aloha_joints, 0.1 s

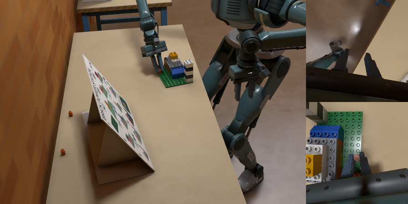R joints 89 56 -119 119 -95 41 -27, 364 -150 29, 3 42 -91, 100 -6 0, 14. L joints 120 81 -121 116 -86 87 -74, 371 379 168, 0 0 -100, 95 -31 0, 39. Torso joints 332. Base. Camera 1271 1176 977, -45 -69 -58, -82 57 -4
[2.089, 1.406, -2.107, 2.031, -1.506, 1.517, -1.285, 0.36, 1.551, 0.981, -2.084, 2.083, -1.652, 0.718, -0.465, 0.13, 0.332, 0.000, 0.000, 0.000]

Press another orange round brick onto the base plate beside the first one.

[2.089, 1.406, -2.107, 2.030, -1.506, 1.517, -1.285, 0.36, 1.548, 0.978, -2.086, 2.081, -1.657, 0.717, -0.462, 0.27, 0.332, 0.000, 0.000, 0.000]
